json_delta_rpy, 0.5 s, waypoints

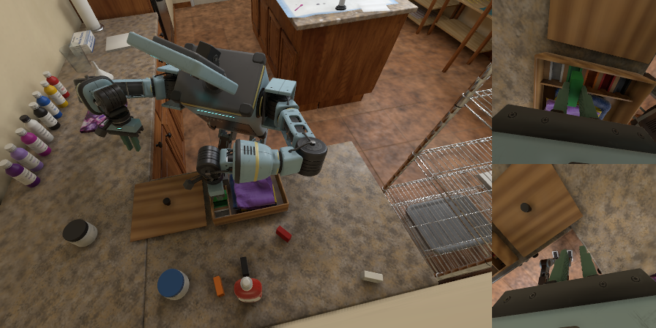R 441 -221 1094, 16 0 -99, 16 -99 2, 22. L 488 137 1000, 0 0 -100, -87 -50 0, 19. Base. Camera 825 398 1763, -53 -23 -82, -32 95 -5

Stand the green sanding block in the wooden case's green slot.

{"right": {"position": {"x": 0.1, "y": 0.1, "z": 0.1}}, "left": {"position": {"x": 0.2, "y": -1.1, "z": -12.8}, "rotation": {"roll": -0.1, "pitch": 0.1, "yaw": -0.3}, "grip": 0.14}, "base": {"forward": 0.0, "left": 0.1, "turn_left": 0.0}}
